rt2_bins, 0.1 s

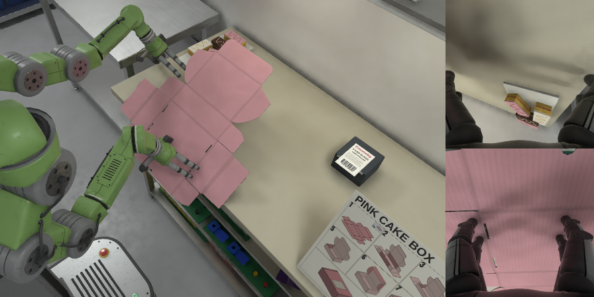R 481 -64 894, 56 0 -83, 0 100 0, 126, tips 18 -77 145, 18 75 146, -18 74 147, -18 -75 146. L 718 286 928, 35 -37 -86, 13 93 -35, 126, tips 18 101 127, 18 -102 129, -18 -102 129, -18 102 129. Base. Camera 64 -734 1958, 41 45 -79, 75 -66 2

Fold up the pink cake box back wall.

0 128 128 129 128 127 128 10 128 128 128 128 128 128 128 128 128 128 128 128 127 114 128 127 132 128 0 128 128 128 128 128 128 128 128 128 128 128 128 128 128 128
